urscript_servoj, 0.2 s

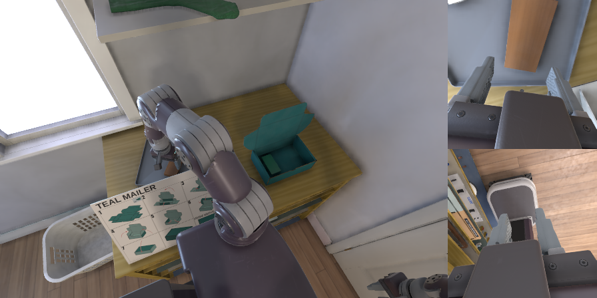R joints -10 46 14 109 2 15 9, 394 -126 124, -7 0 -100, -1 -100 0, 38. L joints 110 50 34 72 0 24 -54, -87 590 77, 0 0 -100, 83 -56 0, 79. Torso joints 834. Base. Head 68 56. Camera -33 69 888, 21 52 -83, 93 -38 0
servoj([-0.1741, 0.8098, 0.2360, 1.9073, 0.0397, 0.2566, 0.1503]) # right
rq_move(153) # right
servoj([1.9223, 0.8650, 0.5900, 1.2648, -0.0036, 0.4163, -0.9435]) # left
rq_move(41) # left
set_torso([0.834])
set_base([0.000, 0.000, 0.0000])
set_head([1.1856, 0.9776])

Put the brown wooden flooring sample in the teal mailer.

servoj([-0.1754, 0.8100, 0.2357, 1.9068, 0.0386, 0.2573, 0.1527]) # right
servoj([1.8950, 0.9418, 0.5715, 1.2012, -0.0042, 0.4222, -0.9156]) # left
set_base([0.000, 0.000, -0.0003])
